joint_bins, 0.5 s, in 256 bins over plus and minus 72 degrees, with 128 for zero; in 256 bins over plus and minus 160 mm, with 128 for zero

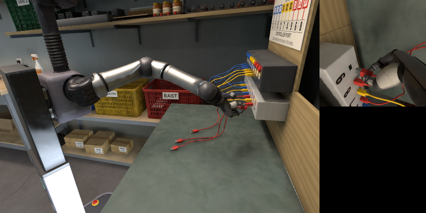R joints 104 10 -70 77 125 -53 96, 557 -591 183, 91 -42 -4, -3 2 -100, 2, tips 13 30 103, 13 50 105, 6 38 53, -9 36 46. Torso joints 743. Base. Camera -194 -878 521, 62 68 -39, 71 -70 -7

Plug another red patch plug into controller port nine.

127 131 127 120 119 130 139 0 128 128 128 128 128 128 128 128 128 128 128 128 128 128 128 128
